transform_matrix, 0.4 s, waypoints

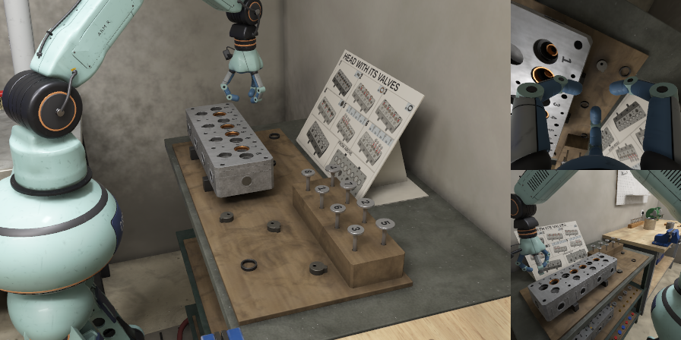R 489 317 147, -1 0 -100, 99 -12 -1, 43, tips 0 -30 132, 25 15 132, -26 15 132. Base. Camera 147 -1128 681, 21 86 -45, 97 -26 -4
matrix: 0.119 0.993 -0.014 0.489 0.993 -0.119 -0.001 0.317 -0.003 -0.014 -1.000 0.147; gripper: 0.043; thumb: 0.000 -0.030 0.132; index: 0.025 0.015 0.132; middle: -0.026 0.015 0.132
base: 0.000 0.000 0.000

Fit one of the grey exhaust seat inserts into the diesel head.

matrix: 0.374 0.928 -0.007 0.567 0.928 -0.374 0.002 0.334 0.000 -0.007 -1.000 0.065; gripper: 0.044
